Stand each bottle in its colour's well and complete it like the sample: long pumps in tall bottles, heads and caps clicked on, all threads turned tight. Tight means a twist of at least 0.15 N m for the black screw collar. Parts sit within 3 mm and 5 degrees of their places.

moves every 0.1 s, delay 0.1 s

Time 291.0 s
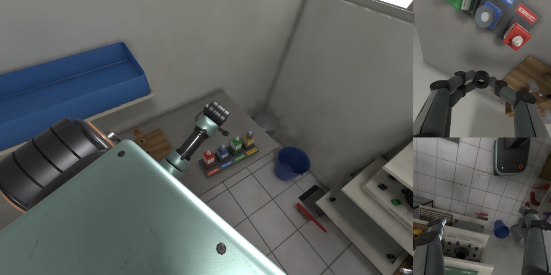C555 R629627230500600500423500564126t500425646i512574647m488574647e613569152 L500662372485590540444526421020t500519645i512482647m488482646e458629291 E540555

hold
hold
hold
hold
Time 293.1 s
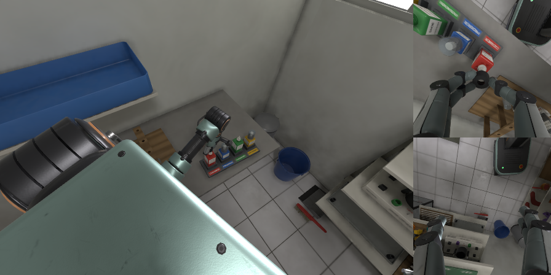C555 R630628230500600500423500564126t500425646i512574647m488574647e613570152 L504674355490599510453505412020t500519645i512482647m488482646e459630290 E540555

L500504500
L498505500
L498505500
L498506500
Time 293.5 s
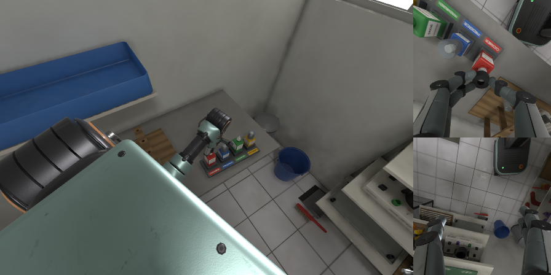C555 R630628230500600500423500564126t500425646i512574647m488574647e613570152 L505676355490599510453505412020t500519645i512482647m488482646e460630289 E540555

L499506500
L499505499
L499505499m500512496
L499505499
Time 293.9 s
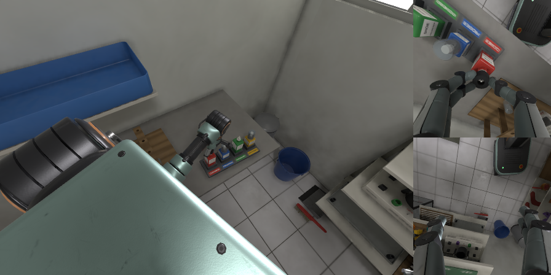C555 R630627230500600500423500564126t500425646i512574647m488574647e613570152 L505678355490599510453505412020t500519645i512482647m488482646e460630289 E540555

L499505500
L499505500
L498505500
L498506499
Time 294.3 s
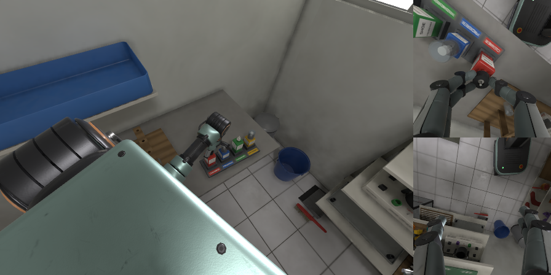C555 R630628230500600500423500564126t500425646i512574647m488574647e613570152 L505681355490599510453505412020t500519645i512482647m488482646e460630288 E540555

L498506500
hold
L499499500
hold
